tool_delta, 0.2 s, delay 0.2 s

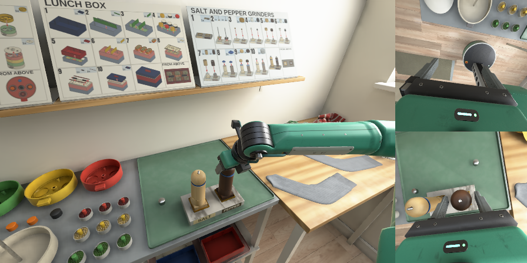R 106 401 435, -18 87 46, 93 0 37, 65. L -460 232 29, 0 100 0, 93 0 37, 110. Base. Head -22 30. Camera 567, 0 50 86, 100 0 0

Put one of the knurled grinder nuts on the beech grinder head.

R503500495 L500500500 B500500500 E500500
